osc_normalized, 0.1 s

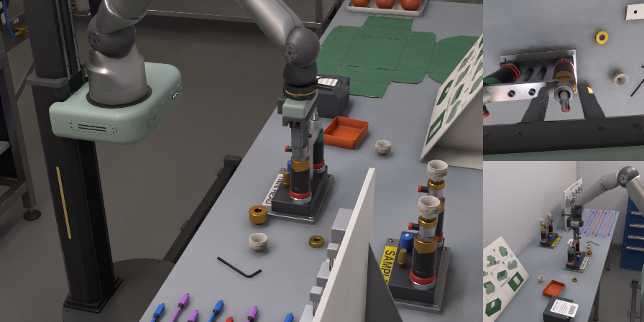R 565 -207 171, 0 0 -100, 0 -100 0, 44. Base. Camera 940 -1644 999, -29 82 -50, 95 31 -4

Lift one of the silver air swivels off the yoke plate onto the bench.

[0.001, 0.001, -0.003, 0.000, 0.000, 0.000, 0.21, 0.000, 0.000, 0.000]
